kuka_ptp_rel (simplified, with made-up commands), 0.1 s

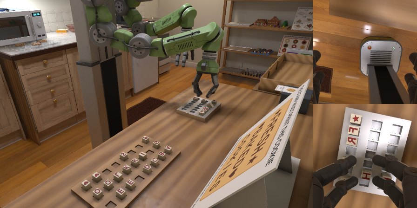R joints -19 6 55 46 112 141 -43, 541 -95 77, 1 -22 -97, -100 -6 0, 22, tips 18 -19 147, 18 19 147, -18 19 147, -18 -19 147. L joints -3 -60 91 85 113 156 -153, 343 182 127, 0 0 -100, 0 -100 0, 126, tips 18 74 147, 18 -74 147, -18 -74 147, -18 74 147. Torso joints 763. Base. Camera 773 -978 486, -42 78 -46, 89 46 -2

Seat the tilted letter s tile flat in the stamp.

R: PTP_REL {A1 1.71, A2 -0.51, A3 -0.07, A4 1.11, A5 3.63, A6 -0.77, A7 -2.59}
R: GRIP(22.0)
